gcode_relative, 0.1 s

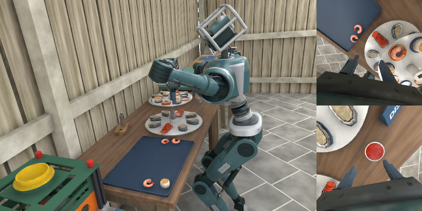R 276 -377 868, 1 2 -100, -70 -71 -2, 78. L 295 151 1003, 1 -1 -100, 48 -88 1, 59. Base. Camera -142 1332 1446, 39 -85 -35, -92 -38 -10

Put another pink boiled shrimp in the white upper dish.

T2 G91 G1 X-1.8 Y22.6 Z-7.5 A0.1 B0.1 C0.9 S59.2
